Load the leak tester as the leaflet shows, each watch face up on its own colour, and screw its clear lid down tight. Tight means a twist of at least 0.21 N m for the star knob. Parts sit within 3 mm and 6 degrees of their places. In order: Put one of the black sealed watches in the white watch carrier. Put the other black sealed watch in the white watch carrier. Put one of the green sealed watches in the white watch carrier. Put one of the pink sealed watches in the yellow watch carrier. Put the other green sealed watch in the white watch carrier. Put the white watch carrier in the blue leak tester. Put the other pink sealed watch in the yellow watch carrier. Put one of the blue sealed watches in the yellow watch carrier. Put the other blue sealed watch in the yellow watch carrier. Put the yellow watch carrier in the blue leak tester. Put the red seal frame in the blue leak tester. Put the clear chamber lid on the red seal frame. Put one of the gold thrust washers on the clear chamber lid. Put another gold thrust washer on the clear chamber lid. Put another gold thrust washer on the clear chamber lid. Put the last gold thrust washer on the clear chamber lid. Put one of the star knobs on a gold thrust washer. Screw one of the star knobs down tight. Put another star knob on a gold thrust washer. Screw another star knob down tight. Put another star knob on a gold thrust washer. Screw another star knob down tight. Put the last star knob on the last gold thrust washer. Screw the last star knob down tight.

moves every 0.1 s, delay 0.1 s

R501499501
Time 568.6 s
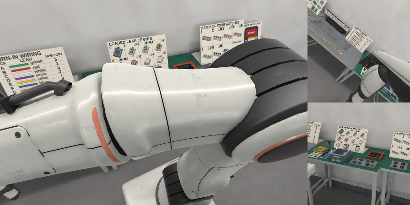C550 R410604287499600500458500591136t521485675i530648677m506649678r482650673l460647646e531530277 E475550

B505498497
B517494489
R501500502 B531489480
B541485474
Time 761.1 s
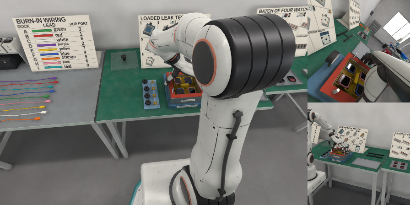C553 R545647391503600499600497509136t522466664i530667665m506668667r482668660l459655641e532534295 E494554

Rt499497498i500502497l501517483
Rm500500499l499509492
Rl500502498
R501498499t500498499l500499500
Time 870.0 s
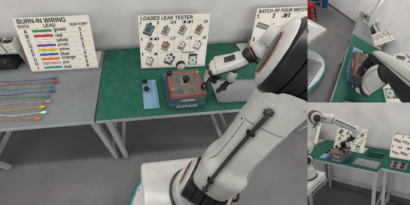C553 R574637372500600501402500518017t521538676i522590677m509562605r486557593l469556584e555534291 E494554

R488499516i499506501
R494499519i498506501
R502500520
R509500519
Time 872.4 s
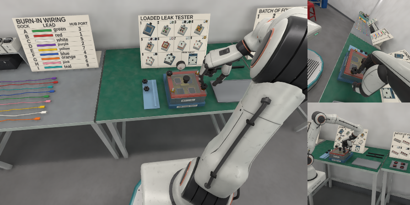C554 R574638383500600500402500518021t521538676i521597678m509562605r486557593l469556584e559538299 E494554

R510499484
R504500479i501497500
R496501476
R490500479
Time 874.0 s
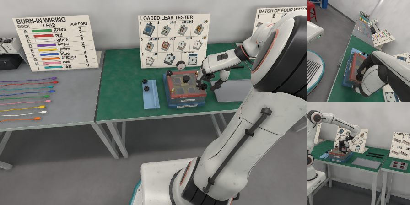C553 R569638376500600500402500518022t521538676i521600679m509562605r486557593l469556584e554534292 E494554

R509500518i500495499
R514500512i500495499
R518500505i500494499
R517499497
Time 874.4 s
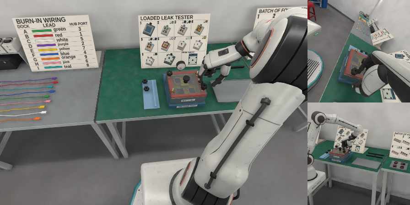C554 R573638383500600500402500518020t521538676i521597678m509562605r486557593l469556584e558537298 E494554

R515500490i501495499
R510500483
R504500478
R496500477
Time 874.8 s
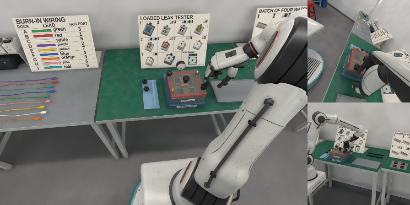C554 R579638379500600501402500518017t521538676i522591677m509561605r486557593l469556584e559537298 E494554

R490501480i500502501
R484501485i499504501
R481500492i499506502
R481499501i499507502
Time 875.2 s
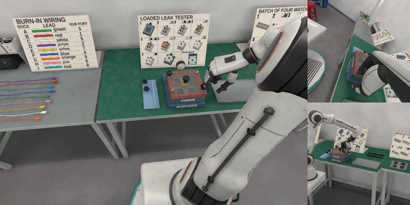C553 R575638372500600501402500518017t521538676i522590677m509562605r486557593l469556584e556535292 E494554

R484500509i499507501
R488500515i499506500
R494499519
R502499521
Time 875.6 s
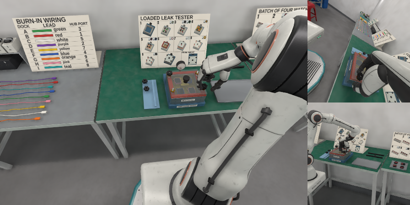C553 R569638376500600500402500517021t521538676i522597678m509562605r486557593l469556584e554534292 E494554

R507500518
R507500510i499497500
Ri499496500
Ri500496500
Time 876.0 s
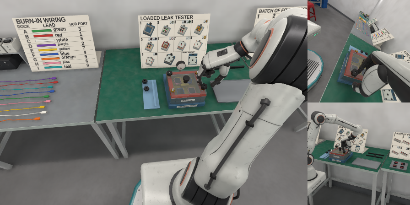C554 R571638382500600500402500517021t521538676i521599679m509562605r486557593l469556584e557537298 E494554

hold
R501499500
R508500501
R514500502i500498499
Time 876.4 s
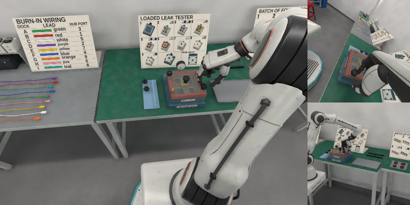C553 R572638383500600500402500518020t521538676i521596679m509562605r486557593l469556584e557537298 E494554

R517499498
R515499491i501496499
R510500483i501497499
R504500478i501497499
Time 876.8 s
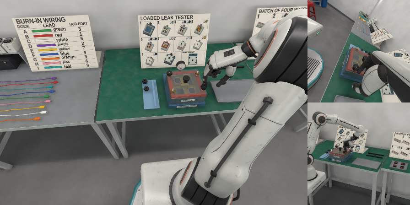C554 R578638381500600501402500518020t521538676i521595678m509562605r486557593l469556584e559538299 E494554

R496500477
R490500479i500502501
R490501483i500504502
R492501487i499505502
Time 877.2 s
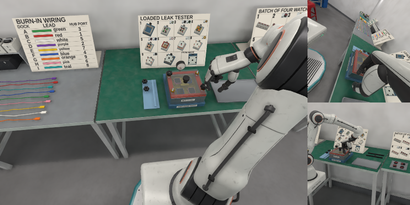C553 R577638373500600501402500518017t521538676i522591677m509562605r486557593l469556584e557535293 E494554

R487500493i499504501
R480499499i499501500
R478499508
R482499516
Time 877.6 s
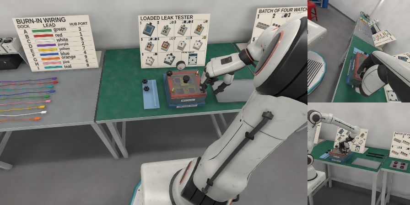C553 R571638371500600500402500518019t521538676i521595678m509562605r486557593l469556584e554534290 E494554

R489499519
R495500517
R498499510
hold
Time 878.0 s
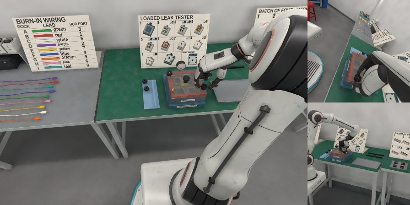C554 R567638378500600499402500518019t521538676i521595678m509562605r486557593l469556584e554535294 E494554

hold
hold
hold
hold
hold
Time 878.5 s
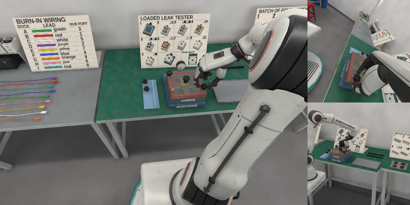C553 R567638379500600500402500518019t521538676i521595678m509562605r486557593l469556584e554535294 E494554

Rt500504501i500494500
hold
Rt500505500i500493500
Rt501505498i501494498
R500500500t502516495i503484495m500500497r500500497l501500498
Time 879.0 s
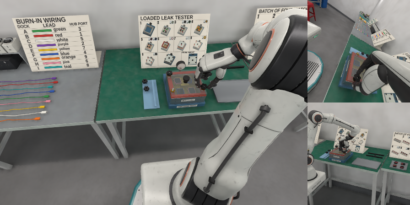C553 R567638379500600500402500518015t521540677i521591679m509562605r486557593l469556584e554535294 E494554

Rt502526492i504475491m500499495r500500496l501501496
R500499499500506500500t503529491i504472490m500500495r500500496
R500499499500517500500m500500495r500500496l501501496
R500499498500529500500m500500495r500500496l501501497
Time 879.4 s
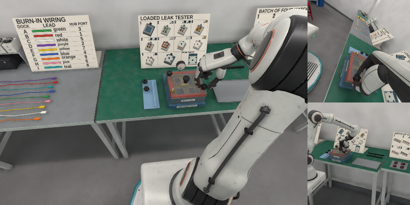C554 R567638379500600500403500524012t521542676i522589678m509562600r486557589l470557580e554535293 E494554

R499499498500538499500m500500496r500501496l500501497
R499500498500543499500m500500496r500501496l500501497
R499500497501543499500m500500496r500501496l500501497
R499500497501541499500
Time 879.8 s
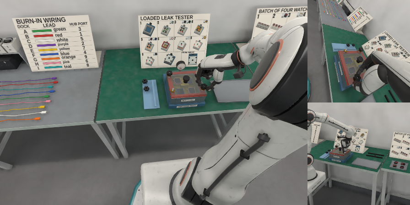C553 R567638379499600498432501574012t521542676i522589678m509562595r486558584l470558576e547531280 E494554

R498500497501536499500m500501496r499501497l500501497
R498500497501532499500
R498501497501527498500m500501497r499502498
R499501497500522498500
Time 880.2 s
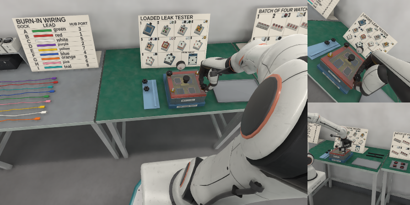C553 R567638379499600500478500598013t520543676i522590678m509563590r486559581l469560573e539529265 E494554

R499501497500519499500
R499501497500517499500
R499501497499517499500
R499501497499517499500
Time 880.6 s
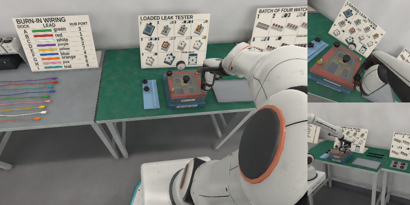C553 R567638379500600500507500600012t520543676i521590678m510563589r486560580l469560573e536530258 E494554

R499501497499516499500
R499502497499515499500
R499502497499516499500
R499501497499517499500
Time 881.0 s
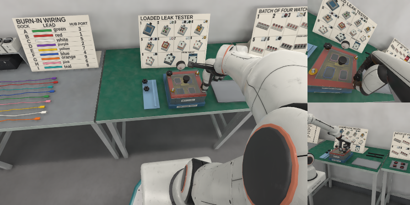C553 R566638379500600501530500595012t521544676i521591678m510563589r486560580l469560573e536530255 E494554

R499501497499517500500
R499501497499517500500
R499501498499520499500
R499501498499524499500
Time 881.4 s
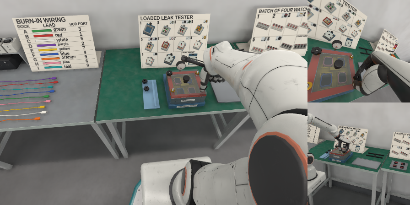C553 R566638379499600501554500584012t521544676i521591678m510563589r486560580l469560573e537530254 E494554

R499501498499527499500
R500501499499528499500
R499500499499528499500
R499500499498527500500
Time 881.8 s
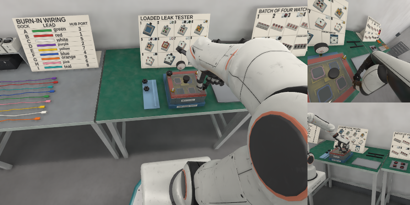C553 R566638379500600502583499556012t522544676i521591678m510563589r486560580l469560573e539530260 E494554

R499500499498527500500
R499500499499528500500
R499500499499528500500
R499500499499528500500t501525492i505470490m500501500r500501499
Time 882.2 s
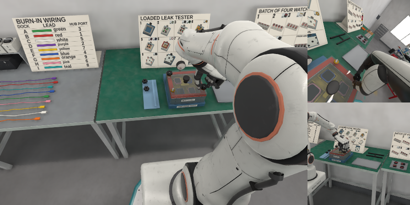C553 R566638379500600502598500518012t522544676i521591678m510563589r486560580l469560573e539530272 E494554

R499500500498527500500
R499500500498527500500
R499500500499528500500
R499499500500528500500
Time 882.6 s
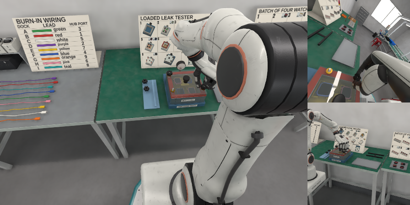C553 R566638379500600501597500477012t522544676i521591678m510564589r486561580l469560572e538531285 E494554

R499499500499522501500
R499500500499514501500
hold
R499499499500502500500
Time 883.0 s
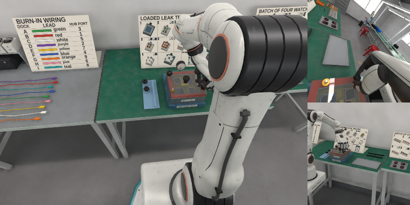C553 R566638379500600500587500450012t522544676i521591678m510564589r486561580l469560572e538534295 E494554

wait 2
Rt500515496i503481495
R499499499500500501500t500503499i500497499
Rt500499500i500501500
Rt500498500i500501500
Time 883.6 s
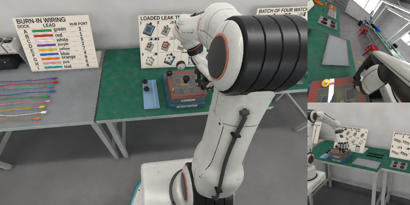C553 R566638379500600500586500450013t522543676i521592679m510564589r486561580l469560572e538534296 E494554

Rt500498500i500501500
Rt500497500i500501500
Ri500502499
Ri500502499
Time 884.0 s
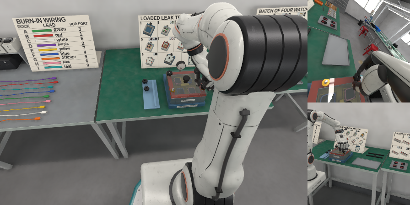C553 R566638379500600500586500450018t522540676i521595679m510564589r486561580l469560572e538534296 E494554

hold
Rm500499503r500499502l500499502
Rt500499500i500499500m500499508r500499505l501497504
Rm499499508r500498505l501497508
R500499500500496500500m499500507r500498509l500499505
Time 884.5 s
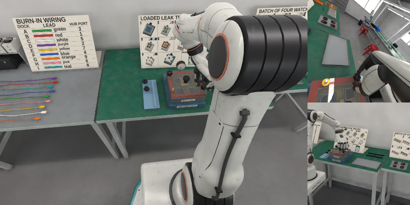C553 R566638379500600500586500450019t522539676i521596678m510563593r486560582l469558574e538534296 E494554

R500500499500486500500t499499500m499501505l500499503
R501500498500475500500m500501505r500499507l500500502
R502499498500465500500m500500503r500500503l501500502
R501499499500458500500m500500503r500500502l501500502
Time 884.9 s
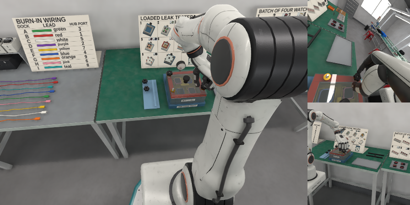C554 R566639379500600500595500468020t521538676i521596678m509563600r486557591l469556580e538532290 E494554

R500499498501455501500m500500503r500500501l501500502
R501499498501455501500l500500502
R501499498501455500500m500500502l500500502
R500499499502458500500m500499502
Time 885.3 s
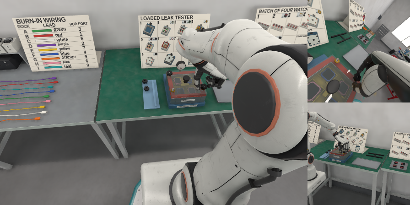C553 R566639379500600499594501533020t521538676i521596678m509563604r486557594l469556583e539529271 E494554

R500499499502466501500l501499501
R500499498501473501500
R500499499501476501500
R500499499501479501500
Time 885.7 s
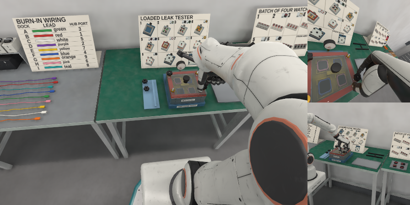C553 R566639379500600499564501577019t521538676i521596678m509561606r486557594l470555585e539530258 E494554

R501499499501482501500
R501499500501484501500
R500499500501484501500
R499499500501484501500
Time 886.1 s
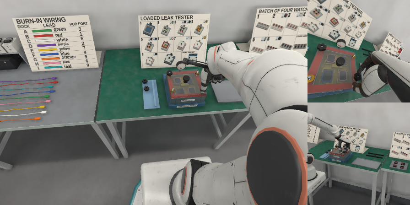C553 R566638378500600499539501592020t521538676i521597678m509561606r486557594l470555585e537530255 E494554

R498500500501485501500i501496500
R499500500501484501500i500498500
R500499500500484501500i500499500
R500499500500484502500
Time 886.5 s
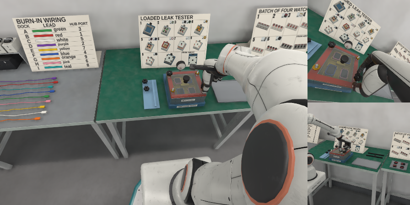C553 R566638378501600500513500599019t521538676i521595678m509561606r486557594l470555585e536530257 E494554

R500499500500489502500
R500500500501496501500
hold
R500500499
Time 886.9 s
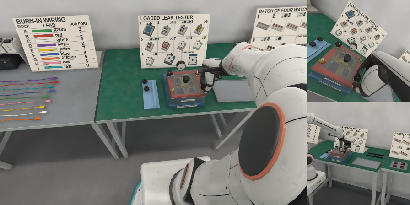C553 R566638379500600500500500600019t521538676i521595678m509561606r486557594l470555585e536530259 E494554

hold
hold
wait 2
R502500501t500503501i500495500
R503500502500501500500i500494500
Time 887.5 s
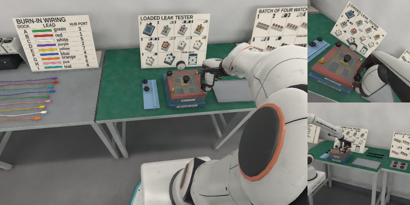C553 R566638378500600500500500600019t521538676i521595678m509561606r486557594l470555585e536530259 E494554

R502501502499507500500t500504500i500494500
R501500500499513500500t500506500i500499500
R501500499500516499500t501507498i501494498m500500499
R500501499500516499500t502517495i502483495m500500496r500501496l500501497
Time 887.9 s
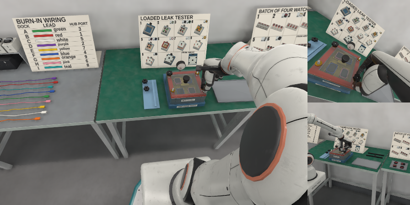C553 R567638379499600500511500599014t521540677i522591679m509561606r486557594l470555585e536530258 E494554

R500501500500515499500t503526491i504473490m500499495r500500496l501500496
R501500500500515499500t503528491i504471490m500500495r500500496l501501496
R501500500499516499500t503528491m500500495r500500496l501501496
R499500500499517500500m500500495r500500496
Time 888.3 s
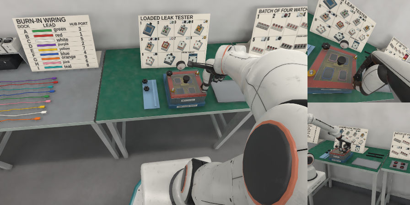C553 R567638379500600500533500594009t521544676i522588678m509561601r486557590l470556581e536530256 E494554

R499500500500516499500m500500496r500501496l500501497
R500499500500516499500m500500496r500501496l500501497
R500499500499516500500m500500496r499501496l500501497
R499499501499517500500t504527491m500500496r499501496l500501497
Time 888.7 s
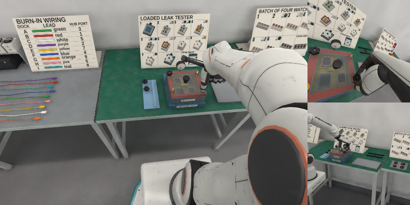C553 R567638379500600501555500584010t520544676i522588678m510562595r486558585l470558576e538530256 E494554

R499499501500516499500m500501496l500501497
R500499501500517499500r500502498
R500499501500521500500t505527491m500502498r500502498
R499498502500525500500
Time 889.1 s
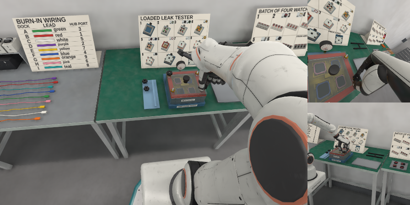C553 R567639379500600500574500567010t520543676i522587678m510563590r486559581l469559573e539530260 E494554

R499498502499527499500
R499498503499527499500
R500499502499528500500
R500499501500527500500i504477491r499501499
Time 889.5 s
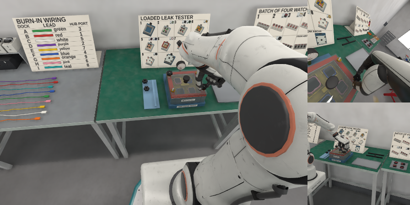C553 R567639379500600501594499533010t520543676i522585677m510564589r486560580l469559572e540529270 E494554

R500499502499528500500
R500499502499528501500
R500498502499528501500
R500498502499528500500t509528491
